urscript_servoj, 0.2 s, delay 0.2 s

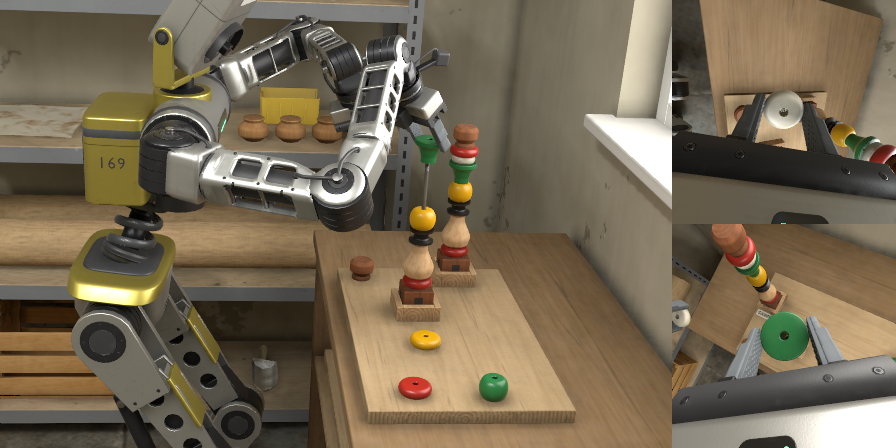R joints 87 23 -53 102 -106 94 28, 484 -14 368, 43 42 -80, 69 -72 0, 53. L joints 110 51 -92 128 -95 102 -18, 395 216 270, 34 24 -91, 94 -7 34, 44. Torso joints 367. Base. Camera 311 -1813 921, 1 93 -37, 100 1 5
servoj([1.5145, 0.4076, -0.9274, 1.7760, -1.8417, 1.6341, 0.4917]) # right
rq_move(133) # right
servoj([1.9189, 0.8940, -1.6089, 2.2358, -1.6647, 1.7742, -0.3079]) # left
rq_move(152) # left
set_torso([0.367])
set_base([0.000, 0.000, 0.0000])

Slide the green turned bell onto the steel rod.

servoj([1.4966, 0.4148, -0.9342, 1.7907, -1.8527, 1.6226, 0.4948]) # right
rq_move(156) # right
rq_move(175) # left
set_base([0.000, 0.000, -0.0004])
